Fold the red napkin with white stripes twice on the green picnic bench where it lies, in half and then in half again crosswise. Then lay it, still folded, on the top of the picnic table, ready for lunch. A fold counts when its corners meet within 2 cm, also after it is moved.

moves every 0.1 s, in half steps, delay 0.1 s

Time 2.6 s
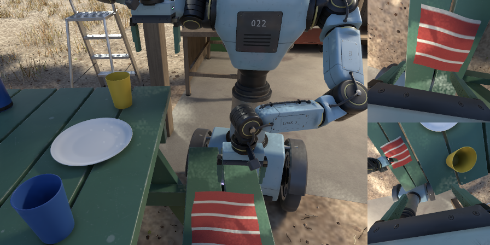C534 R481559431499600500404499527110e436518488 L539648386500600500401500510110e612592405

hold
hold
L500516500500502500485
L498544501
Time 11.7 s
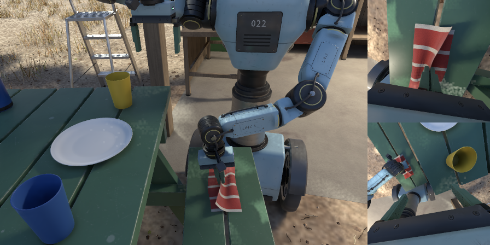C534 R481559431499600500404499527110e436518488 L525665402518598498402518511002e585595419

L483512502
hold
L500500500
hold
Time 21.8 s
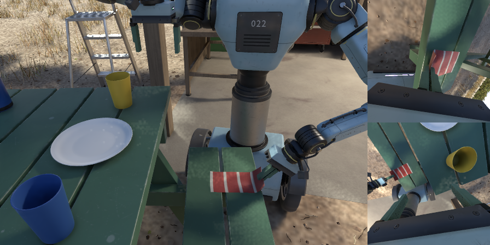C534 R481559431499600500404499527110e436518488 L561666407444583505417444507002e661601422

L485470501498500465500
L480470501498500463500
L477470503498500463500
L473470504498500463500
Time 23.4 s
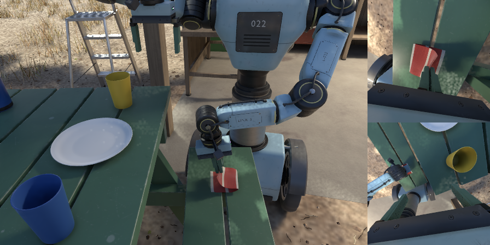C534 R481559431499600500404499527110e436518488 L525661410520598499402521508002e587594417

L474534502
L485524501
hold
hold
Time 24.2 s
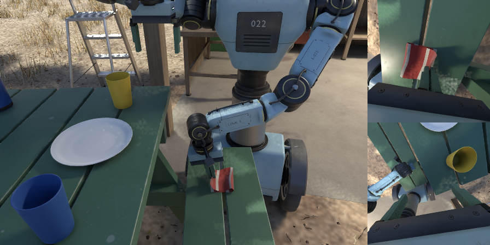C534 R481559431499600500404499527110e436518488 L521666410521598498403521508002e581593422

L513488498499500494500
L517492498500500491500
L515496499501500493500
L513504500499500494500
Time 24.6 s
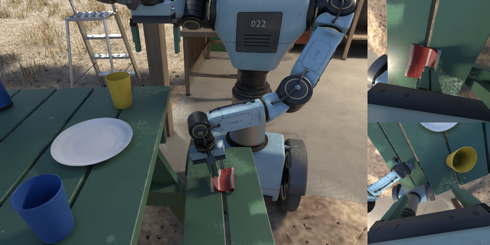C534 R481559431499600500404499527110e436518488 L524664410526597498404526508002e582593420

L507510501
L501512502
L498510501
hold
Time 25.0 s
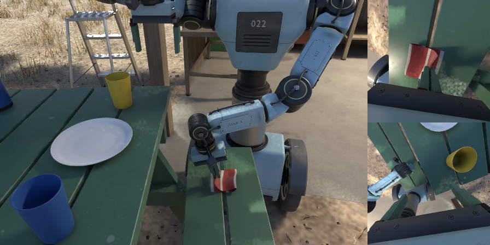C534 R481559431499600500404499527110e436518488 L525666410527596498404527508002e581594422

hold
L499500498500500500512
hold
L500498500
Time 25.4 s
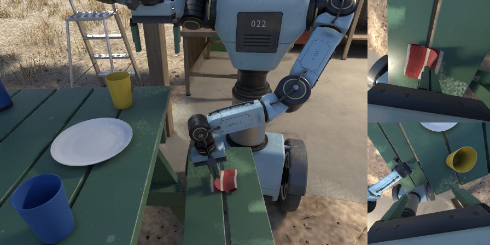C534 R481559431499600500404499527110e436518488 L525666410527596497404527508014e581594422

hold
L502500499500500500512
L497496499
L494486501500500500507
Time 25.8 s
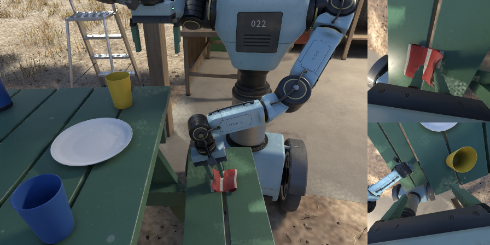C534 R481559431499600500404499527110e436518488 L525666410527596497404527508026e581594422

L494476501500484504500
L499472498500460513504
L506478495500446518500e548512474
L511486495497440517503e550518480
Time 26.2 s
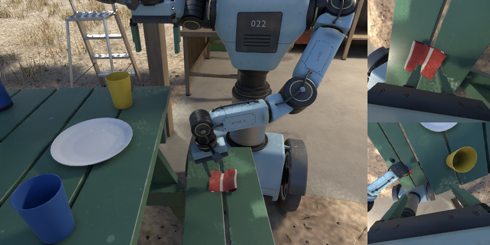C534 R481559431499600500404499527110e436518488 L525660409519598503403519484037e587595418

L511494495494440514500e548524490
L513500496494440514500
L513500494493442512500
L514502493494444510504
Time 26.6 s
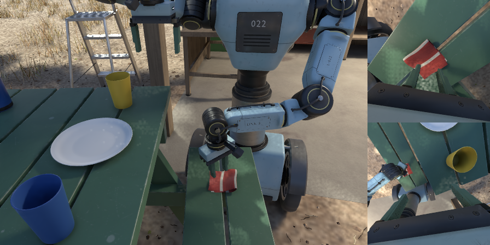C534 R481559431499600500404499527110e436518488 L527660408506600504419508442040e598600417

L513504496493448508500
L513506496492452506500
L509504496494468505500
L504502498496486502500
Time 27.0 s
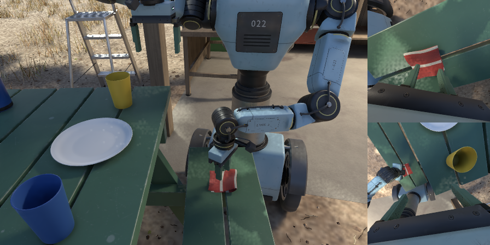C534 R481559431499600500404499527110e436518488 L530660407500600501443500418044e604605419

hold
hold
hold
L498516501
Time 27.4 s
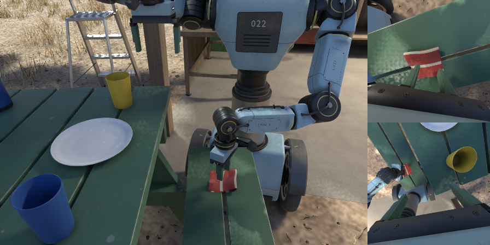C534 R481559431499600500404499527110e436518488 L530660407500600500444500417044e604605419

L496542500
L496552500
L497542499
L499526498
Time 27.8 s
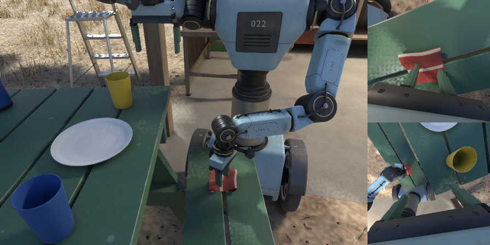C534 R481559431499600500404499527110e436518488 L529669407500600500444500417044e602607422

L502516499
L500510500
L500508500
L504508500500508500500
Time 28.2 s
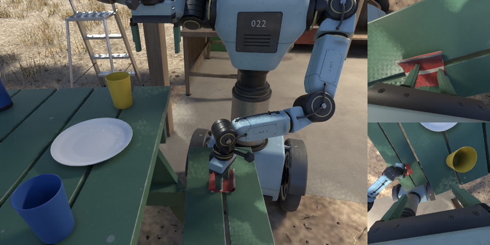C534 R481559431499600499404499527110e436518488 L529671407500600500444500417044e601607422

L511508499500520500500
L517506498500528500500
L521506497499532498500
L521506497499534498500
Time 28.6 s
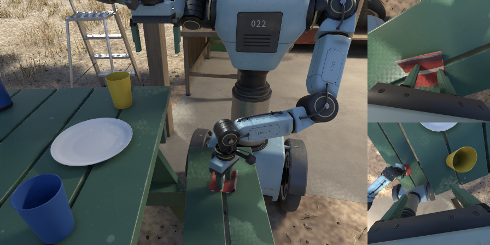C534 R481559431499600500404499527110e436518488 L531671406499600500429500429044e604607421

L522508496500536500500
L522508496500538500500
L522506496499538498500
L522508496499538498500
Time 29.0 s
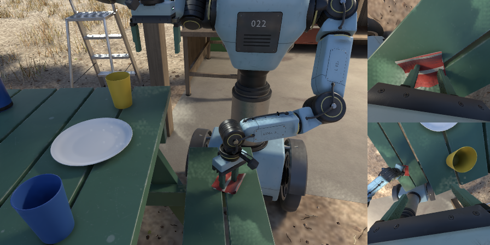C534 R481559431499600500404499527110e436518488 L535671406499600500413499451044e608606418

L522508496499538498500
L522506496501538497500
L524506495502538499500
L524506495500538500500
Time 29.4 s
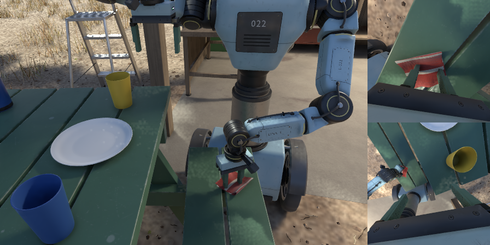C534 R481559431499600500404499527110e436518488 L539671405500600500403500477044e612605416

L523508497499540498500
L521506497499540498500
L522506496500538500500
L522506496500538500500
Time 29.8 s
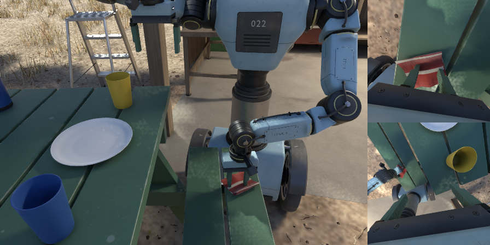C534 R481559431499600500404499527110e436518488 L543671404499600500400499506044e616603413

L523508497499538498500
L523508497499538498500
L522506496502538499500
L521506497502536499500
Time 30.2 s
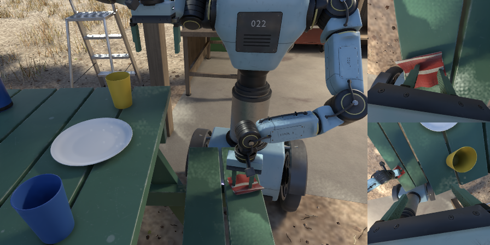C534 R481559431499600500404499527110e436518488 L547671403499600500406500534044e620601411

L521506497499536498500
L521506497499534498500
L519506497500530500500
L514506497500522500500
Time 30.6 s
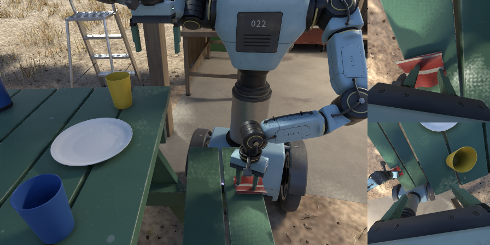C534 R481559431499600500404499527110e436518488 L550671403499600500417500556044e623600409

hold
hold
hold
hold
L516482501506490508500
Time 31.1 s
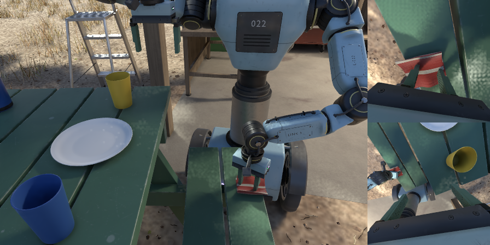C534 R481559431499600500404499527110e436518488 L551671403499600500420500559044e624599409

L529462504513476518510
L535464503516468528500
L538478504517464534515
L540490505517460539500
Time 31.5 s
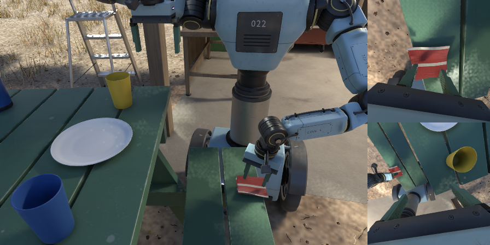C534 R481559431499600500404499527110e436518488 L558665403480598509411478539060e642599411

L539494503514460542504
L535498503511464546500e602496552
L529502504508470547500
L520508504506480548500
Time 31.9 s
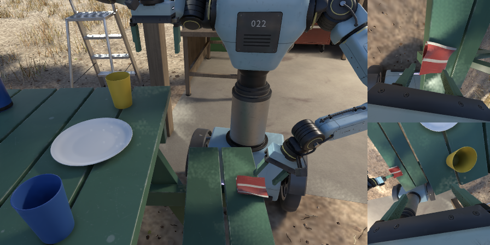C534 R481559431499600500404499527110e436518488 L566664404446584507417446511064e664599422

L510510502504488545500
L503506496502492526500
L501502497500496509503
hold
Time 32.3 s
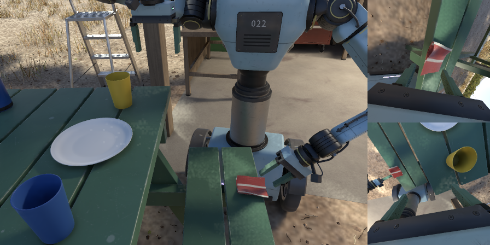C534 R481559431499600500404499527110e436518488 L567665404429571505429429505067e670599428

L500500500
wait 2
L496516500500510500505
L491532500500518500500
L485536501500514500500
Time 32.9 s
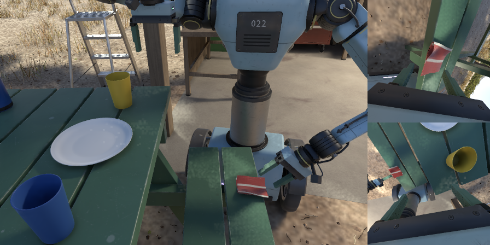C534 R481559431499600500404499527110e436518488 L566668404430571508430429509072e667600427

L479532502
L474522502
L472510503500500500495
L485496501
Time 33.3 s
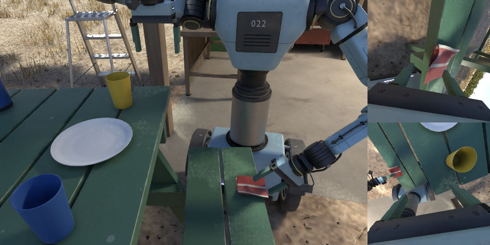C534 R481559431499600500404499527110e436518488 L561673405430570511430429512072e661604426

L498488501500500500482
L506486499
L506488499500500500478
L506492499
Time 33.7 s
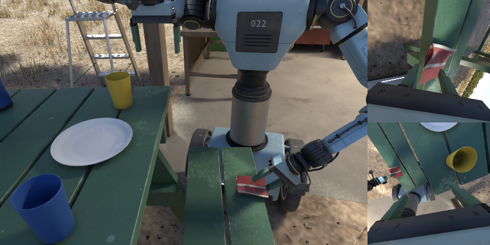C534 R481559431499600500404499527110e436518488 L561671405430570511431429512044e663603426

L504494500500500500475
L504496500
L502500499500500500483
L500498500
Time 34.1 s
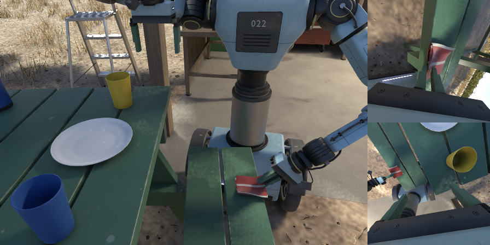C534 R481559431499600500404499527110e436518488 L562670404430570511430429512006e664602426

L503500501
L501494502
L500490500
L499492498
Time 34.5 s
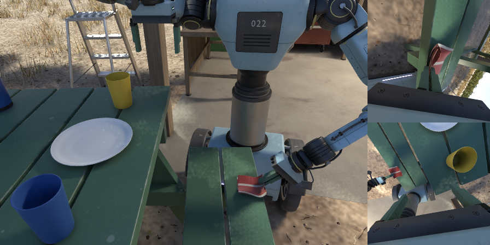C534 R481559431499600500404499527110e436518488 L562669405430570511431429512003e664602426

hold
hold
hold
R490482503 L500470500501500502500
R478462506 L498440501502500504500
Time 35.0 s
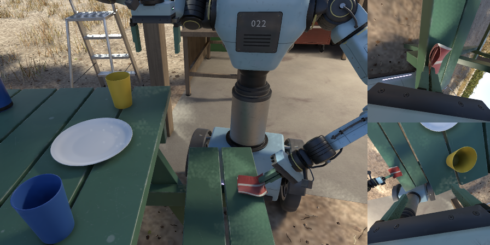C534 R481559431499600500404499527110e436518489 L562668405430570511431429511003e665601425

R469442509 L487424500501498506500e518476487
R464432509 L472420503502498508500
R467440510 L451424504501498511500
R475456508 L429434506503496514500
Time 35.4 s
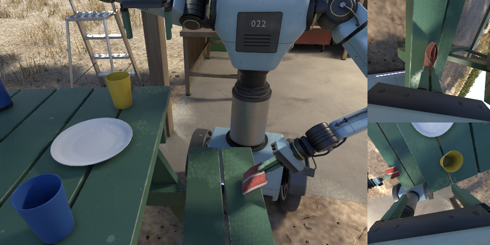C534 R474546433500600499404500527110e436517492 L558651405426567511434426510003e666598422

R486478503 L411454506503494514500
R496492500 L402466506502494513500
L403464508502494513500
L408454508500494513500
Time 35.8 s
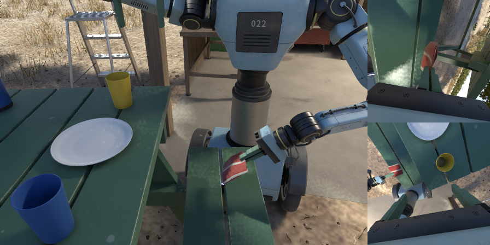C534 R471541434499600500404499527110e436516492 L538641406420559509441419506003e653604420

L419438504500496513500
L433424504502496513500
L449412505501498511500
L462402503501498511500e468486476
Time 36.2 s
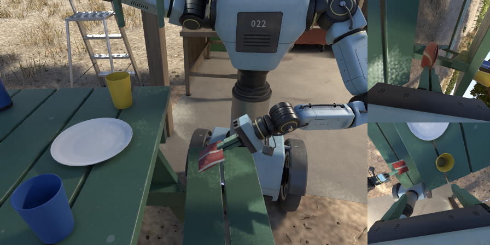C534 R471541433499600500404499527110e436516492 L522626407414551507449414504003e641606418

L471400501501498511500
L478398500500500509500
L472400503502500508500
L464404504503500510500
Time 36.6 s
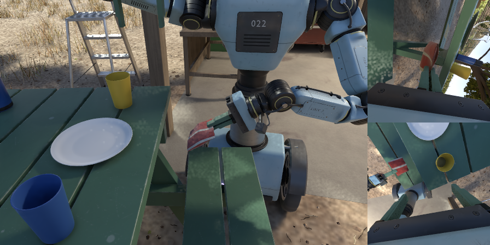C534 R471541434499600500404499527110e436516492 L516604408411545506455411504003e634602412

L453412505501500511500
L444418503500500509500
L435430503500500509500
L431442505500500509500
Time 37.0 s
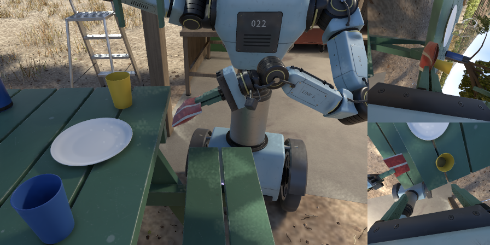C534 R471541434499600500404499527110e436516492 L505585408408539507461408503003e620597407

L434456506500500509500
L442468504501500506500
L465484502
L489494501
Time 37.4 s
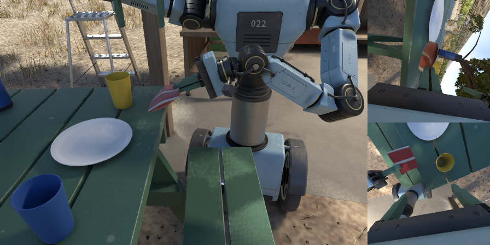C534 R471541433499600500404499527110e436516492 L491577410406534507466406502003e608594407

hold
hold
hold
hold
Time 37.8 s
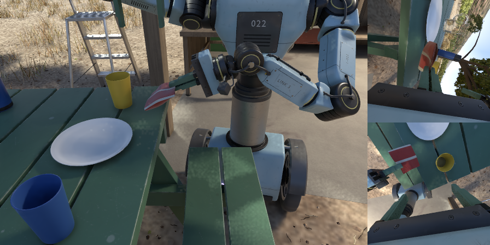C534 R471541434499600500404499527110e436516492 L491577410406534507466406503003e608594407

hold
hold
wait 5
L466500503e473490500
L432500507e445480505
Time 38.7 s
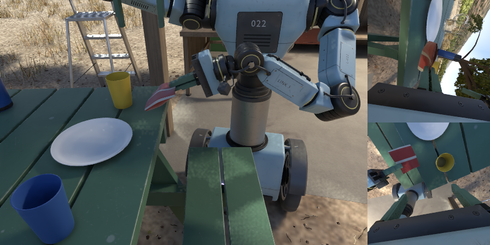C534 R471541434499600500404499527110e436516492 L490577410406534507466406502003e605593407

L419500507
L423502507
L425510506
L429520506
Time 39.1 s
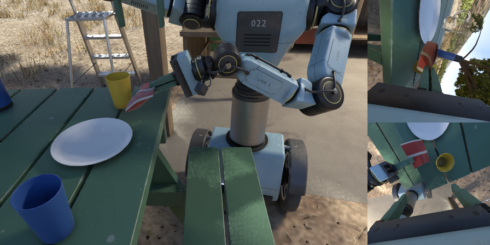C534 R471541433499600500404499527110e436516492 L473577411406535507466406502003e591589410

L453540503
L483558502
L511552504
L524534508
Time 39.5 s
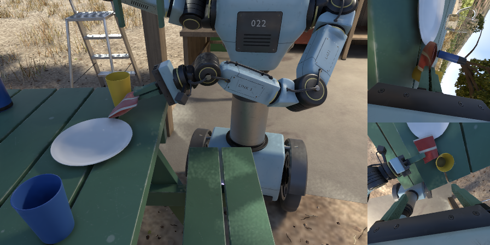C534 R471541433499600500404499527110e436516492 L465586412406534507466406502003e588592415

L528522511
L528520511
L528518511
L528516511e528516497
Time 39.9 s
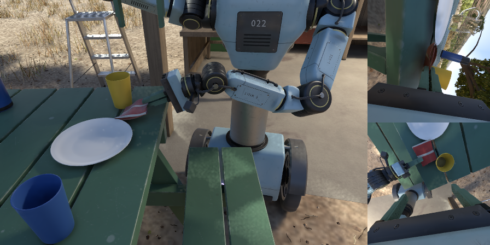C534 R471541434499600500404499527110e436516492 L471591414406534507466406502003e594597415

L525514510
L521512507
L512506505
hold
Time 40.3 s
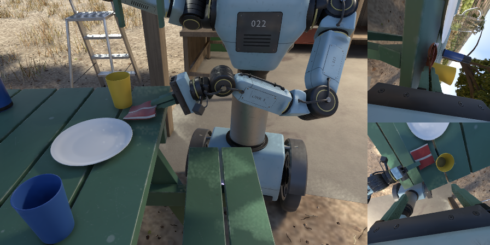C534 R471541434499600500404499527110e436516492 L476594416406534507466406502003e599600415

hold
hold
L499498498498500487510
L501498497498500474519
L504496500498500470500
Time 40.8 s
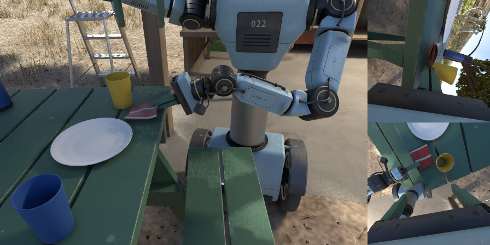C534 R471541433499600500404499527110e436516492 L476594416409540507460408503013e596596413

L509496500497500472510
L520494499498500474500
L532492498499500476512
L547484497498500483500
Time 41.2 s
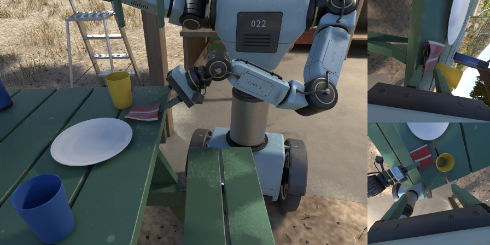C534 R471541434499600500404499527110e436516492 L480593416419558506442419504036e593589409

L560476495499500489516
L572462496500500491500e540482469
L578450495500500491516
L571450494499500489500
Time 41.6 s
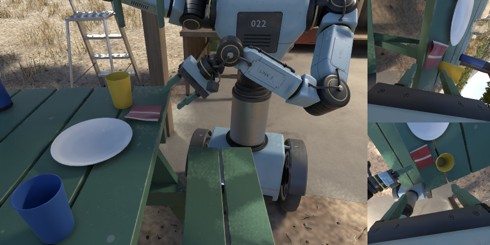C534 R471541433499600500404499527110e436516492 L494587415425565505435424505065e602586403

L554460496500500491500
L529476499
L509492500501502497500
hold
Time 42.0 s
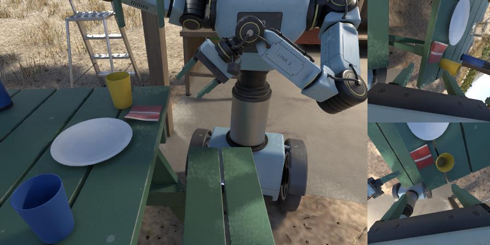C534 R471541434499600500404499527110e436516492 L503579414428569505431428505072e605582400

L500500500500500500500
L500500500
hold
hold
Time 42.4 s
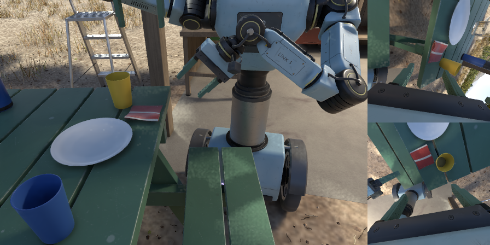C534 R471541434499600500404499527110e436516492 L503579414428569505431428505072e605582400

hold
hold
hold
hold
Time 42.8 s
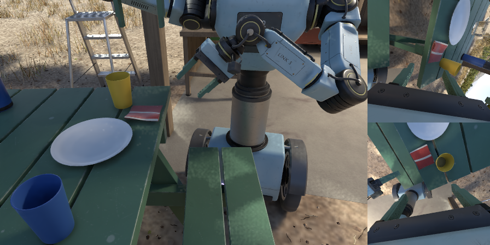C534 R471541434499600500404499527110e436516492 L503580414428569505431428505072e605582400

hold
hold
hold
hold
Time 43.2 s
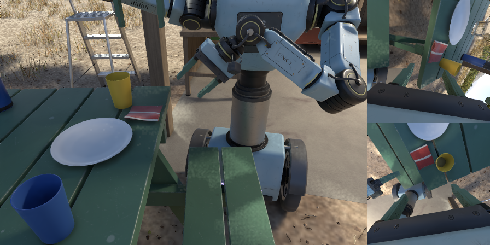C534 R471541434499600500404499527110e436516492 L503580414428569505431428505072e605582400

done
